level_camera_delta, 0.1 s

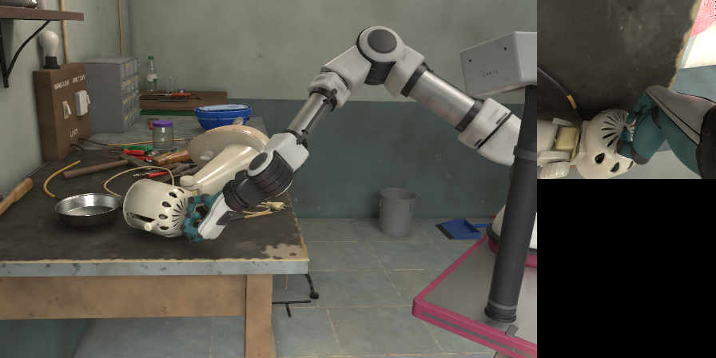R -173 399 979, -85 7 52, -14 93 -35, 6, tips 18 32 106, 18 62 108, 7 43 74, -10 40 66. Camera 457, 1 30 95, 100 -3 0

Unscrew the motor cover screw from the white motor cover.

R498500502489502505501t500500500i500500500m500500500r500500499
